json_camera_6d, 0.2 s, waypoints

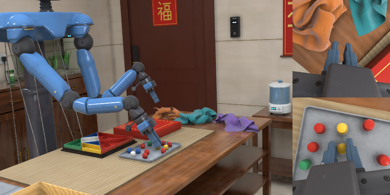R 53 212 1781, 56 83 3, -23 19 -96, 22. L 62 16 2352, 49 86 16, -2 20 -98, 13. Base. Camera 1386, -6 -98 -18
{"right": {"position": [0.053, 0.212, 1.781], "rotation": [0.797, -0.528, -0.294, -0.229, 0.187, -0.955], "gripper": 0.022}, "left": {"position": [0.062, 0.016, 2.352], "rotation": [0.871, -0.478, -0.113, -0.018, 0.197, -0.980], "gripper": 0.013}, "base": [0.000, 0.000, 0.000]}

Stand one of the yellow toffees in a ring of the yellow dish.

{"right": {"position": [0.053, 0.211, 1.781], "rotation": [0.797, -0.528, -0.294, -0.229, 0.187, -0.955], "gripper": 0.000}, "left": {"position": [0.062, 0.016, 2.352], "rotation": [0.871, -0.478, -0.113, -0.018, 0.197, -0.980], "gripper": 0.013}, "base": [0.000, 0.000, 0.000]}
